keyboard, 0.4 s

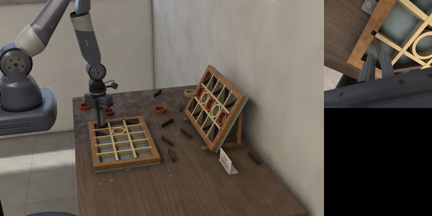R -271 712 1482, 0 100 0, 88 0 -48, 14. Base. Camera 755, -1 41 91, 100 2 0

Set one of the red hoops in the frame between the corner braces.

> d4 r23 w77 e9
